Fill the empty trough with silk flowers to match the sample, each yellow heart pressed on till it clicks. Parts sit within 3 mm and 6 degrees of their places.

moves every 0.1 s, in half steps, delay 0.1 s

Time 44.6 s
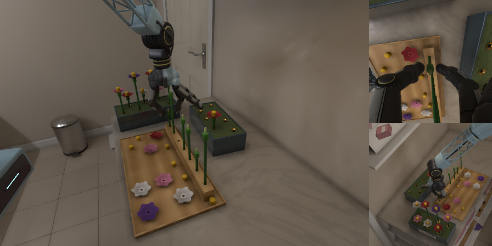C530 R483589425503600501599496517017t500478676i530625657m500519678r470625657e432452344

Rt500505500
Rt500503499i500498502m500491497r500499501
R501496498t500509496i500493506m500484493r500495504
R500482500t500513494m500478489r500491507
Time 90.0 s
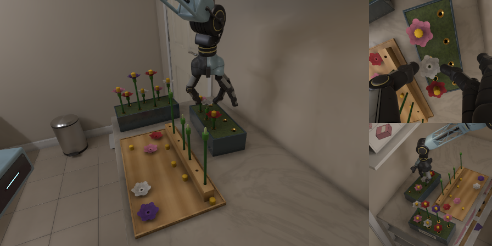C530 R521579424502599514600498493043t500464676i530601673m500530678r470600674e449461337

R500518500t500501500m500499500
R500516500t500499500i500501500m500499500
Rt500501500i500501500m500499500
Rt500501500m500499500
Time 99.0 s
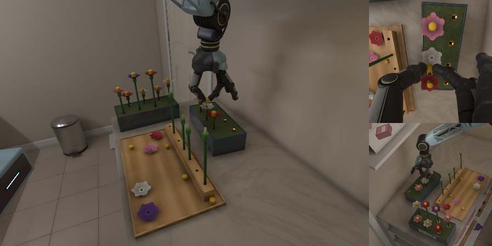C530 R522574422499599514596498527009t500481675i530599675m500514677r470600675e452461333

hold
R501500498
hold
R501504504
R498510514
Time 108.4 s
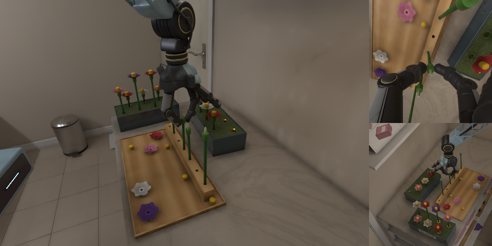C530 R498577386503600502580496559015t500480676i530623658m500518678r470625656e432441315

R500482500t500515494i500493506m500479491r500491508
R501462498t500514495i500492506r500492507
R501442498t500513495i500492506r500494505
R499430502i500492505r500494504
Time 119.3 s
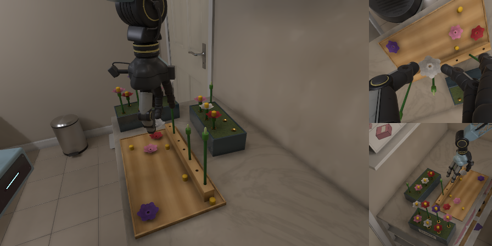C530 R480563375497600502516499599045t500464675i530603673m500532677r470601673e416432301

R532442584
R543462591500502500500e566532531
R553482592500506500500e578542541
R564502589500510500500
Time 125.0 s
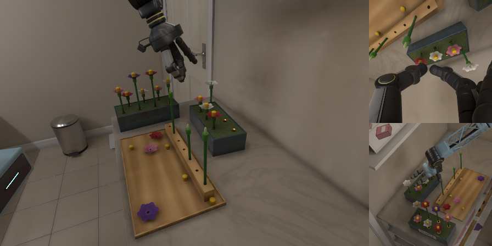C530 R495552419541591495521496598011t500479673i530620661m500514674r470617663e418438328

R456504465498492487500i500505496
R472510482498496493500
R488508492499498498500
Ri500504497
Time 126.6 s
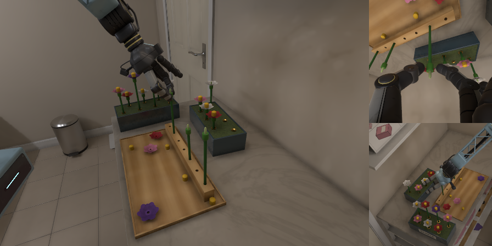C530 R486564412550587496514497599018t500478676i530625656m500519678r470619662e414437329

Rt500501500i500500501m500499500r500506495
Rt500502499m500497499
R501496498t500507498i500497502m500490497r500500499
R501482498t500512495i500493506m500482492r500495505
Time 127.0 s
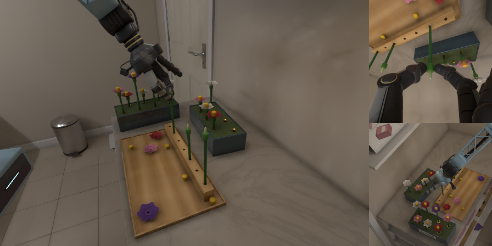C530 R486564412550587496514497599013t500480676i530624658m500517678r470624658e414436329

R498464499t500514494i500491507m500480491r500493506
R498444499i500493505r500492506
R502430499t500513495i500495503r500492506
R520422502499500498500i500499501r500492506
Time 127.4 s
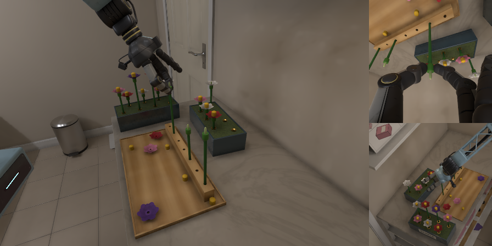C530 R486555412550587496514497599010t500482675i530609670m500515677r470615665e409434325

R540424505499498498500i500501499r500492505
R566430510499496498500r500492505
R583436509499494496500
R591440509499494496500r500494503e534512497
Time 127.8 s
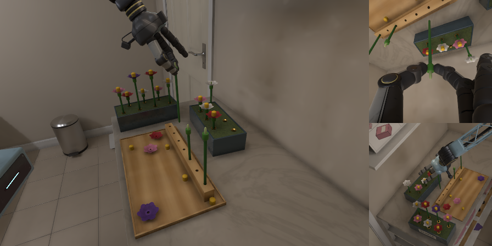C530 R496539413551586496512497599010t500482675i530604673m500515677r470605671e411434323

R591442509499494496500e540514499
R596458513502494494500i500505497r500495502
R596480521502494494500r500495502
R592514522501494496500r500495502
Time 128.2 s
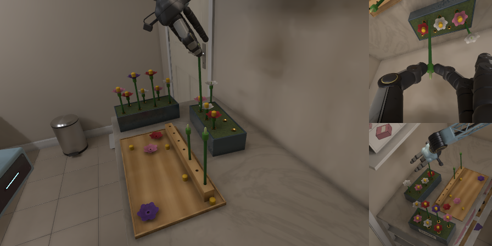C530 R517528416554584498508497600010t500482675i530604673m500515677r470599674e421438324

R582544519500494500500
R565560512499496502500
R549562510501498504500
R534550505503498505500
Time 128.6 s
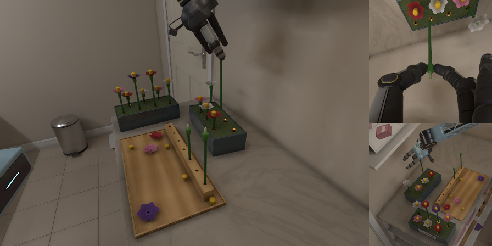C530 R533538419552585499505498600010t500482675i530608671m500515677r470595676e434446330

R522534502501498504500
R508516500
R502504501
hold
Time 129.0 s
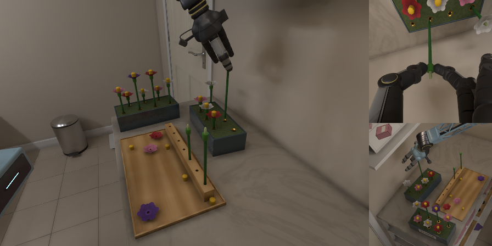C530 R537544420550587500504498600010t500482675i530608671m500515677r470595676e437449331

hold
R503508497504500499500
R504514493506500500500
R502520492
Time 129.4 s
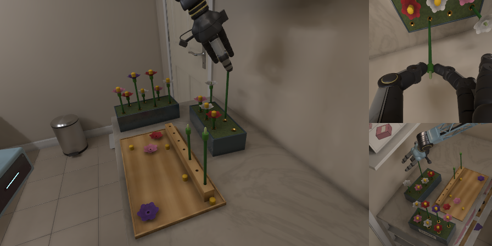C530 R538545420550586502504496600010t500482675i530608671m500515677r470595676e437449330

R501526498
R499536502
R500546500
R501554498
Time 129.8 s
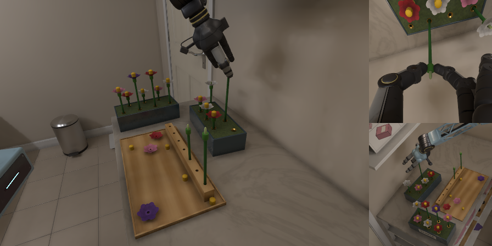C530 R538552419550587503504495600010t500482675i530608671m500515677r470595676e439450331

R501554498t500510496m500485494e519516505
R500544500t500503499m500495498e515514504
R499532498t500501500m500499500
R498516499t500501500m500499500
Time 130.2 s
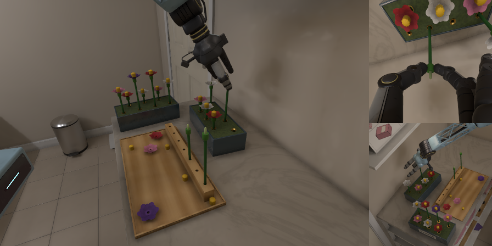C530 R538562419550587503504495600011t500482675i530608671m500516677r470595676e442453333

Rt500501500
R500502500
R500502500
Rt500500499m500499499
Rt500497499m500502499
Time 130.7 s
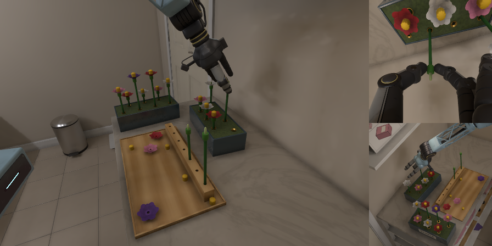C530 R538564419550586503504495600013t500481675i530608671m500517678r470595676e442453333

Rt500496499
Rm500502499
R500496500t500498500i500504497m500503500r500507497
R500484500t500496501i500508495m500505501r500518490
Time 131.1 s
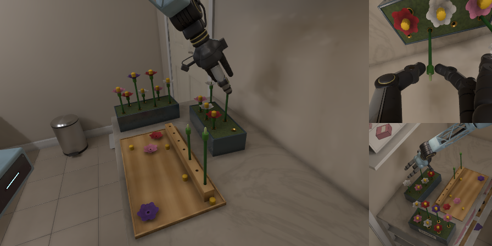C530 R538564419550587503504495600019t500477674i530608670m500519676r470597675e442453333

R498470499i500506496r500520488
R491464502499504502500i500511491m500503501r500516489
R480470503501510504500t500498501i500509492m500502501r500513491
R469484508501516504500i500509492r500509493
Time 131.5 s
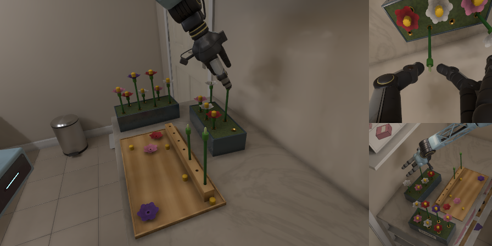C530 R536557420549587501507494600026t500474675i530618662m500524678r470618662e440451332

R456496508501524504500i500506495
R447508510500530506500r500503498
R445516509500534508500
R449516504500536508500
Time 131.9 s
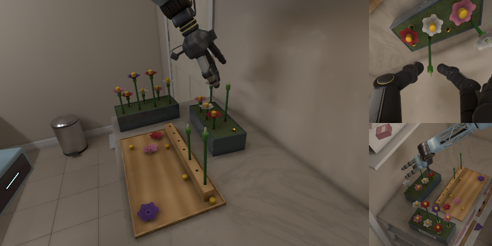C530 R525558421544589492528494596027t500473676i530625657m500524678r470624657e436451337

R454514501502536509500
R459510499504538507500r500502498
R466510495502538507500
R466510495502536509500
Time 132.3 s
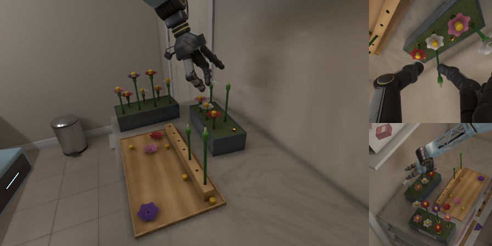C530 R516561421536592483554494584027t500473676i530625657m500524678r470623659e435452342

R469510493504536507500
R467510493506536508500
R467510493506536508500
R467512493505536505500
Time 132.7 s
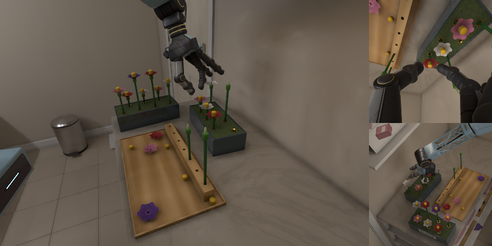C530 R508563419526594478575495566027t500473676i530625657m500524678r470623659e434453344

R467514493505538505500
R466514495507538506500e502500499
R469514493507536506500e504498495
R470512489507536504500e499496496
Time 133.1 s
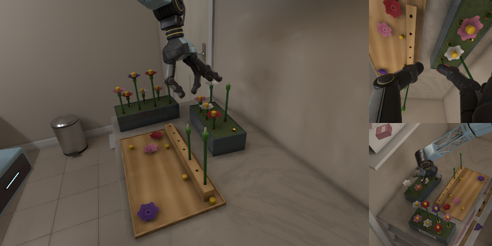C530 R501566418516596477591495542027t500473676i530625657m500524678r470623659e434453344

R471512492507536504500
R474514490507536504500
R476514489510536503500
R474514488510536501500
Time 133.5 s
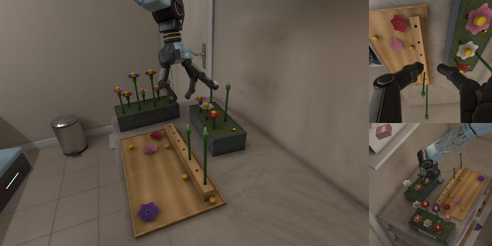C530 R495570416508597479599495516027t500473676i530625657m500524678r470623659e432451343

R474514488508536500500
R476518489508536502500
R478520490508536500500
R478518490508536500500
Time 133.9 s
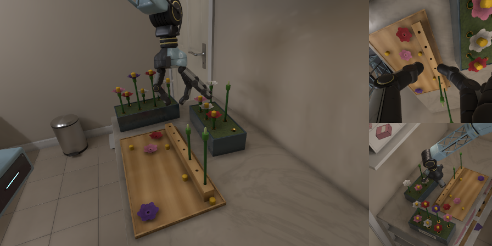C530 R490574414503599484599495488027t500473676i530625657m500524678r470623659e430449341

R477518492508536500500
R480522490509536498500
R480522488509536498500
R480522488507536496500
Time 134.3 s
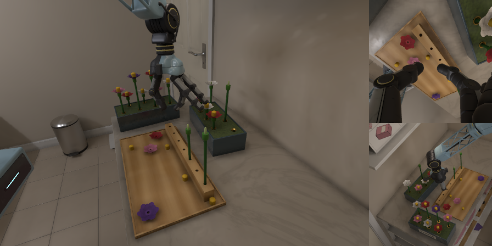C530 R485578412500599490592496461027t500473676i530625657m500524678r470623659e427447340

R482524489507538496500
R480526490507536496500
R482528489507536496500
R482528489507536496500
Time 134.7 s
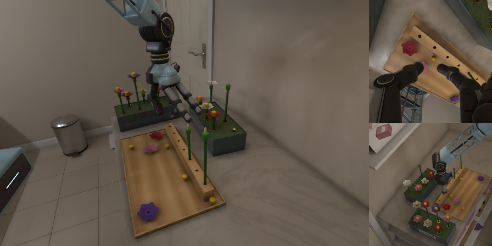C530 R481584410501600495577496437027t500473676i530625657m500524678r470623659e424445340

R485526487505536495500
R485526487506536493500
R487528488506536493500e487496501
R489528487506536493500e494498500
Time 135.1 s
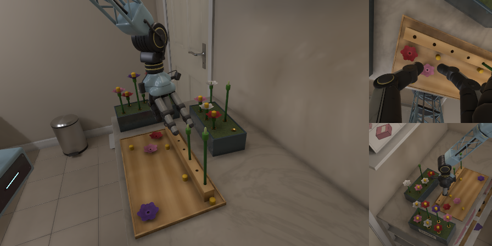C530 R478590407505600499557497418027t500473676i530625657m500524678r470623659e421444340

R494530484504536493500e501500498
R497530482504536493500e504502499
R502532480504536493500e503502503
R508530479502532492500e502504507
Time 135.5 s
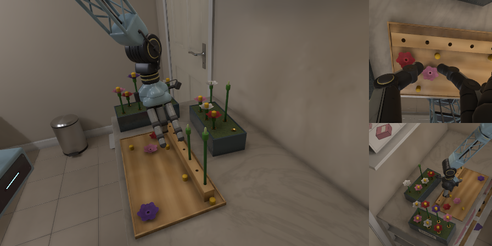C530 R477597404510600500532497405027t500473676i530625657m500524678r470623659e421444340

R512526479502526492500e504506507
R516520482502518494500e505504505
R513514485501512496500
R506508493
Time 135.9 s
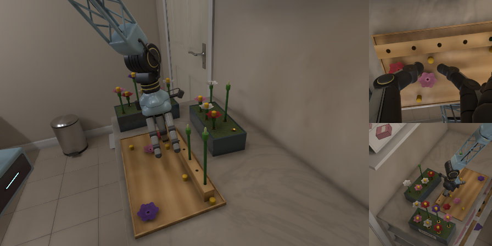C530 R480601400514599500517498401027t500473676i530625657m500524678r470623659e422445342

hold
hold
R502510501
R503520503e517512507
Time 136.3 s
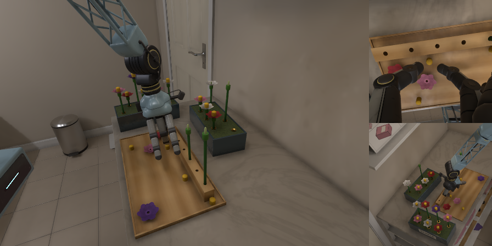C530 R480602400514599500516497401027t500473676i530625657m500524678r470623659e422446343

R504530501e520516510
R502534499e517516515
R498530501e512514516
R499522502t500502500m500498500r500502498
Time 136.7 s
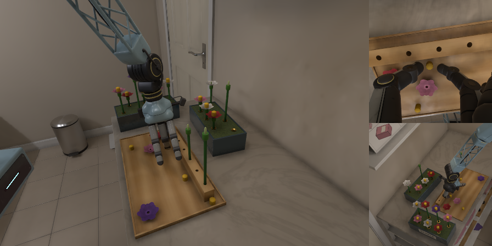C530 R481609400514599500516497401027t500473676i530625657m500524678r470623659e426449345

R501514498t500505500m500495500
Rt500505500m500495500
Rt500505500m500495500
R500500500500502500500t500505500m500495500
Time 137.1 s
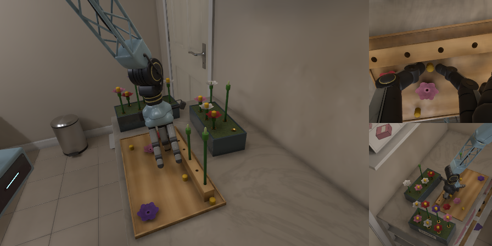C530 R481611400514599500516497401018t500478676i530625657m500519678r470622659e427450346

R500500500t500505500m500495500
Rt500502499m500497499r500502498
Rt500505498i500496503m500492497r500500499
Rt500508496i500493506m500487494r500496503
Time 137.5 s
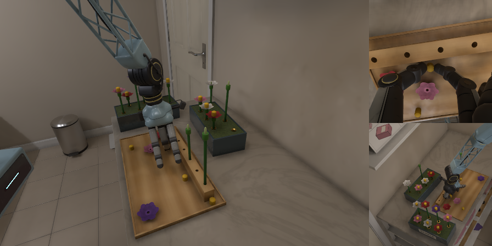C530 R481611400514599500516497401012t500481676i530623658m500516678r470621661e427450347

R500492500t500509496i500492506m500486494r500493505
R500478500t500509497i500492506r500494505
R496468499500498500500i500492506m500486495r500496503
R488466499i500492505
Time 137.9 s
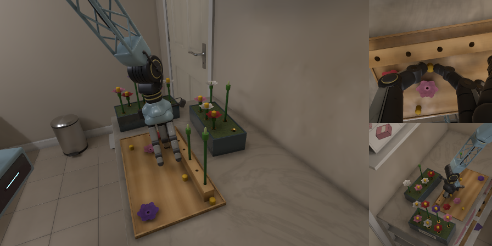C530 R480607400514599500516497401010t500482675i530614666m500515678r470610669e425448344

R482470505500494500500i500492505r500498501
R481470517500488500500i500492505
R494466529500482500500i500492505r500499501
R517456542500478500500i500492505r500496502
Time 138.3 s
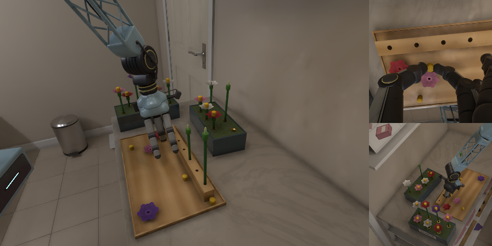C530 R477600403514599501524497403010t500482675i530604672m500515678r470608670e421445342

R537448552499476502500i500493504
R546442559499474502500
R548436564500470500500r500496502
R545432567500466500500r500495503e531512492
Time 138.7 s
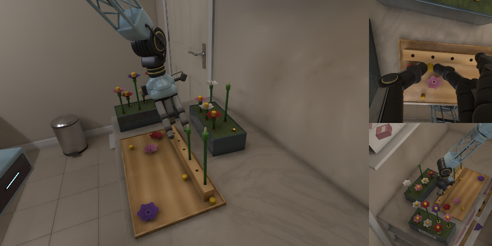C530 R487587416514599503543497410010t500482675i530597676m500515678r470603672e425446340

R545436567502466501500e535518495
R547438568502466501500e532522503
R546440571502464501500e534526512
R550442572500464500500e539532517
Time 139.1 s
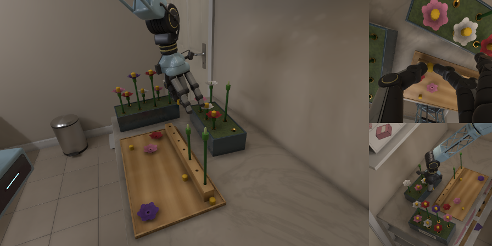C530 R496574431512599507566497425010t500482675i530597676m500515678r470599675e433451341

R553448571500464500500
R553450571502464501500
R561458563502464501500
R575468550502466499500
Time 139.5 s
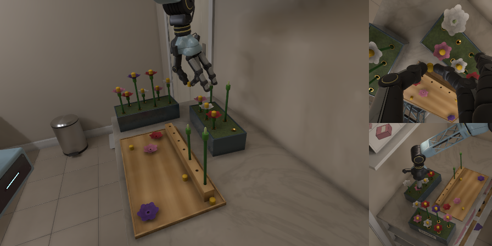C530 R508563446509599509584498445010t500482675i530597676m500515678r470599675e442460347

R579484535502468499500
R577496522502474499500
R563506512502480499500
R545510509502486499500
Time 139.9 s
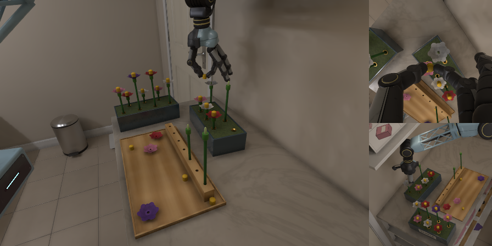C530 R524561452507599512593498463010t500482675i530597676m500515678r470599675e452473351

R526506503501492498500
R510502501
hold
hold
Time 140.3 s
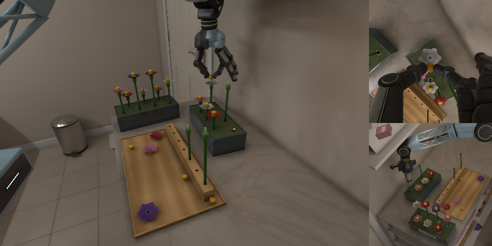C530 R528562452507599512594497467010t500482675i530597676m500515678r470599675e454476352

hold
R503508511
R507514521
R506516516
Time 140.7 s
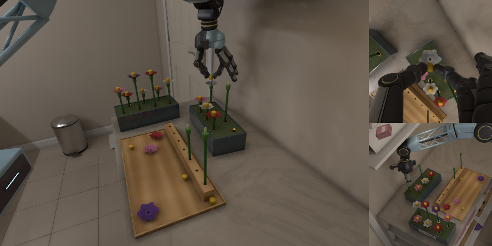C530 R529563454507599512594497467010t500482675i530597676m500515678r470599675e455478354

R502508507
R500506500
R500510500t500507498m500490496
R500512500t500502499m500496499
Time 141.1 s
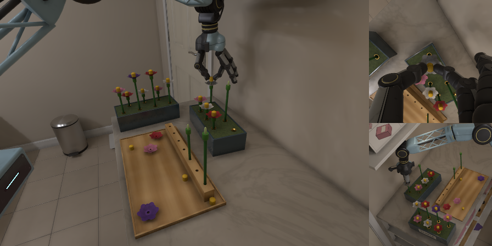C530 R529566455507599512594497467011t500482676i530597676m500515678r470599675e456479355

R499510498t500501500m500499500
Rt500501500m500499500
Rt500501500
R500500500
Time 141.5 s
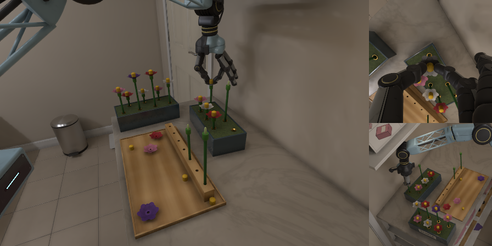C530 R529567455507599512594497467013t500480676i530597676m500517679r470599675e456480355

R500500500
Rt500502499m500498499
hold
hold
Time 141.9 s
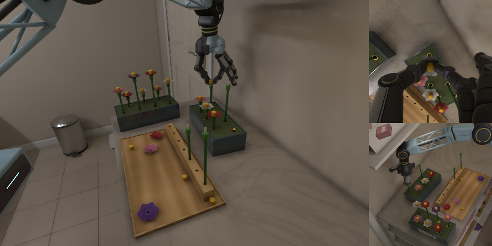C530 R529567455507599512594497467013t500481676i530597676m500517678r470599675e456480355

Rm500497499
Rt500498499m500501499
Rt500495499m500503498
Rt500495499m500504498
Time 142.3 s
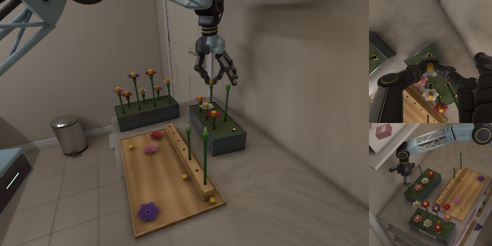C530 R529567455507599512594497467015t500479675i530597676m500518677r470599675e456480355

Rt500496500i500502499m500504500r500502499
Rt500499500i500514492m500503501r500513492
Rt500500501i500517490r500514491
R500490500t500500501i500516490m500501501r500514491e506500493
